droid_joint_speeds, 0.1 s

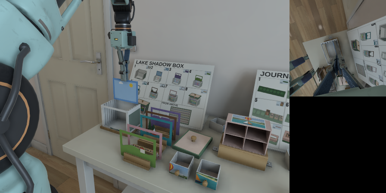R joints -11 44 17 62 -12 76 -63, 611 207 227, 0 -1 -100, 100 -2 0, 1. Torso joints 353. Base. Camera -20 -228 400, 83 45 -33, 47 -88 1

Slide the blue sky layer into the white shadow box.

[0.01, 0.05, -0.01, 0.11, -0.01, -0.16, 0.01, 1.00, 0.000, 0.000, 0.000, 0.00]
